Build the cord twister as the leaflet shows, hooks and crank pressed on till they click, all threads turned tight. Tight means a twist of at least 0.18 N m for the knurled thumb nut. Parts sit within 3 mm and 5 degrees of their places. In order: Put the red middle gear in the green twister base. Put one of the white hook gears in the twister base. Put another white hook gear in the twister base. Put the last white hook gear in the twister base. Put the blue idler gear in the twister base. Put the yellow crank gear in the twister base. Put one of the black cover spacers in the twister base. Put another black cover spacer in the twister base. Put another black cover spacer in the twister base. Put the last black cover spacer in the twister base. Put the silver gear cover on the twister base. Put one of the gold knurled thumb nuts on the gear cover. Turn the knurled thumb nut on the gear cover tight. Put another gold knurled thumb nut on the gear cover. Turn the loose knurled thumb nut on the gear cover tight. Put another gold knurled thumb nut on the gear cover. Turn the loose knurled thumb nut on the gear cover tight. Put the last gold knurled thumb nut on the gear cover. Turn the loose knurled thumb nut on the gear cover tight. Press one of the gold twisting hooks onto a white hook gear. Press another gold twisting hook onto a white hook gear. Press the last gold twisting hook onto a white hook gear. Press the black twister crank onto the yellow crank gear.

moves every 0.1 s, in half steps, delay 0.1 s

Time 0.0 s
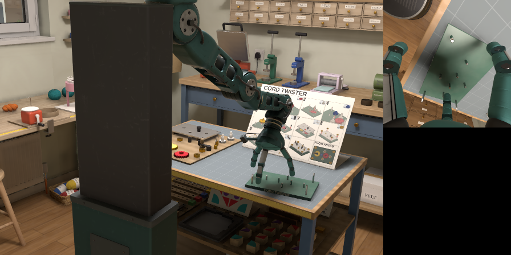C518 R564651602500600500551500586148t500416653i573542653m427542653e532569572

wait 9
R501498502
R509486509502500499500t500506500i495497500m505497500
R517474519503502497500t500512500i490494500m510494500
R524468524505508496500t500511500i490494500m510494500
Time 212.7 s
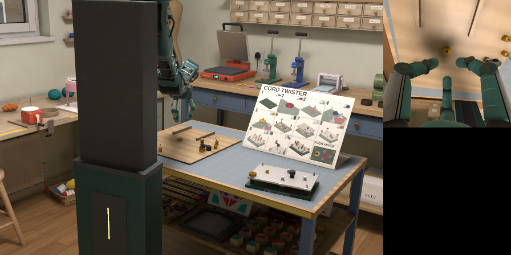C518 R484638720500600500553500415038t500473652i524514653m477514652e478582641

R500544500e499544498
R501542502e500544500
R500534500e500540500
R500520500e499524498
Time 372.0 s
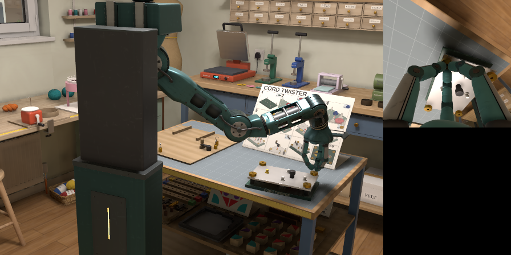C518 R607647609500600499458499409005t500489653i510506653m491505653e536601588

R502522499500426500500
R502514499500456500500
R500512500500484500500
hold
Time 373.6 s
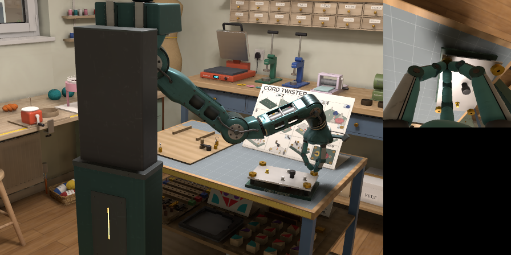C518 R607647610499600499441499419005t500489652i510506653m491505653e534604589

R501516502502412499500
R502522501502430499500
R502516499500494500500
R499514498498560499500
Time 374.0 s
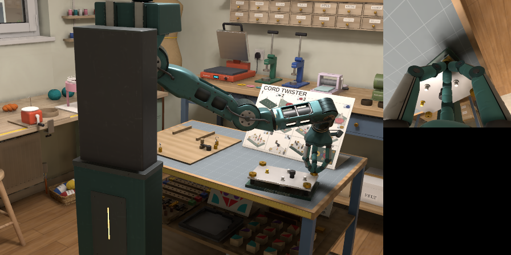C518 R607649610500600500493500400005t500489652i509505652m490505653e540594588

R499514498498594499500
R500514500500606500500
R500514500500608500500
R500510500500606500500
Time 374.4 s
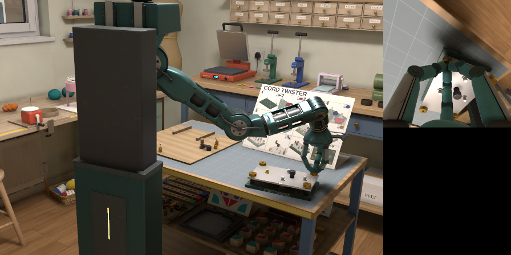C518 R607649610500600500431500427005t500489652i509505652m491505652e531608590

R502500499499546498500
R502488499498460499500
R502484499500410500500
R501490498500396500500
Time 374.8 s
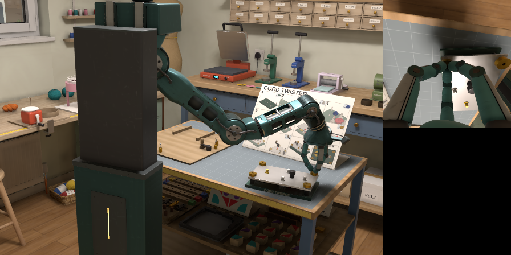C518 R607648610499600499426499433005t500489653i510506653m491505653e532606590

R499504498500400500500
R501516502502412499500
R502520501502432499500
R502514499500494500500
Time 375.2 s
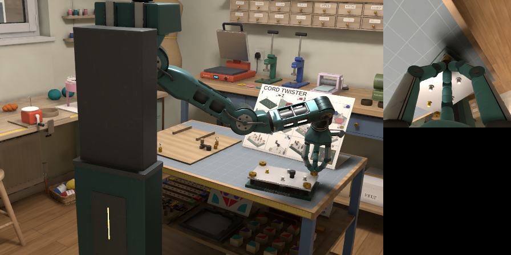C518 R607649610500600500487500401005t500489652i509505653m491505653e540594588

R499514498500558500500
R500514500500592500500
R500514500498606501500
R500512500498610501500
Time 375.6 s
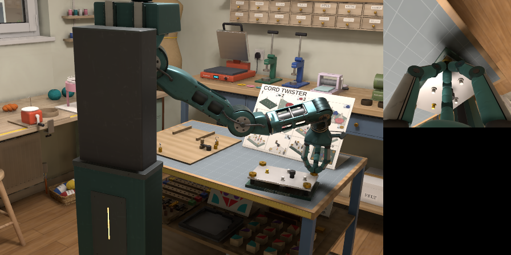C518 R607649610499600500448500415005t500489652i509505652m491505652e533605589

R500510500499608498500
R500500500499546498500
R502488499499458498500
R504484499500408500500
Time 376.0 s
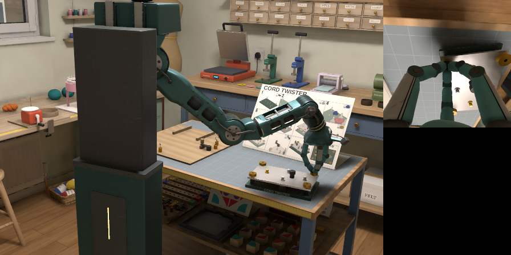C518 R607649610499600500415499447005t500489652i509505653m491505653e530609591

R502490499500396500500
R500504500500402500500
R501516502502412499500
R502520501502430499500
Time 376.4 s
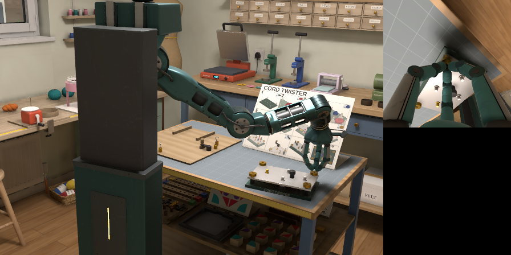C518 R607648610499600499473499404006t500489653i510506653m491505653e538597588

R502514499500494500500
R501514498500560500500
R499514498500594500500
R499514498498604499500
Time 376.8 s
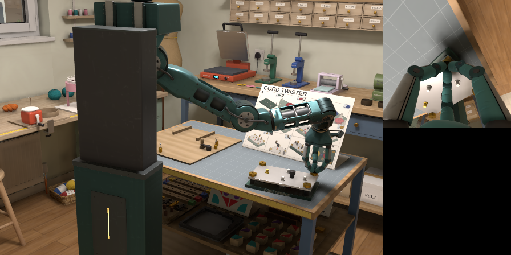C518 R607649610500600500465500406005t500489652i509505652m491505652e535602588

R500512500498608499500
R500510500500608500500
R502500499500546500500
R502488499499460498500
